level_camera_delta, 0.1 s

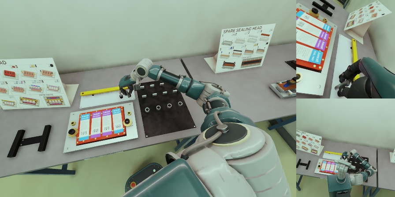R -123 570 421, 0 100 0, -99 0 13, 4, tips 16 38 124, 24 57 125, 6 57 125, -10 41 57, -22 41 51. Base. Head -30 56. Camera 1541, 0 83 55, 100 0 0

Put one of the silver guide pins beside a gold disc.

R505489447500500500496t501509497i499495499m500497498r500502499l501499501 B500500500 E501499
